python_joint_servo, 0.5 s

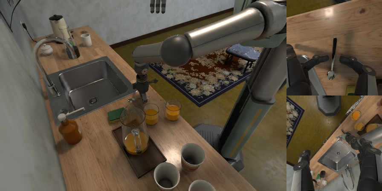R joints 145 -7 -116 78 -70 60 83, 479 79 495, 0 0 -100, 0 100 0, 126, tips 0 -75 145, 23 74 147, 0 74 147, -23 74 147. L joints 79 32 -110 82 -59 -6 79, 559 197 7, 4 -5 -100, -50 86 -7, 24, tips 0 22 129, 23 -102 130, 0 -20 130, -23 -102 129. Torso joints 914. Camera 350 888 716, 20 -70 -69, -97 -24 -5
right.servo_j([2.527, -0.125, -2.022, 1.364, -1.228, 1.041, 1.449])
right.gripper.move(0.126)
right.move_thumb(0.000, -0.075, 0.145)
right.move_index(0.023, 0.074, 0.147)
right.move_middle(0.000, 0.074, 0.147)
right.move_ring(-0.023, 0.074, 0.147)
left.servo_j([1.374, 0.565, -1.916, 1.427, -1.031, -0.103, 1.384])
left.gripper.move(0.024)
left.move_thumb(0.000, 0.022, 0.129)
left.move_index(0.023, -0.102, 0.130)
left.move_middle(0.000, -0.020, 0.130)
left.move_ring(-0.023, -0.102, 0.129)
torso.move(0.914)

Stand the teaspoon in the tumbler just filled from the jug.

right.servo_j([2.526, -0.127, -2.025, 1.360, -1.227, 1.043, 1.447])
left.servo_j([1.358, 0.560, -1.918, 1.423, -1.018, -0.112, 1.384])
left.move_middle(0.000, -0.021, 0.131)
left.move_ring(-0.023, -0.102, 0.130)
